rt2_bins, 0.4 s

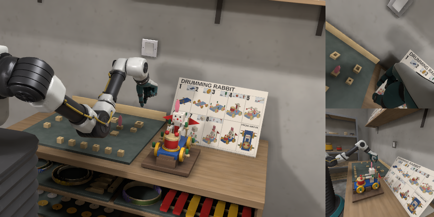R 651 -369 187, 12 -3 -99, 98 -18 12, 8, tips 15 31 125, 16 63 125, 6 43 74, -10 40 66, -21 39 59. Base. Camera -881 -676 690, 94 14 -32, 17 -98 9

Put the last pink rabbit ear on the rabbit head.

0 163 183 89 130 127 131 236 128 128 128 128 128 128 128 128 128 128 128 128 128 128 128 128 128 128
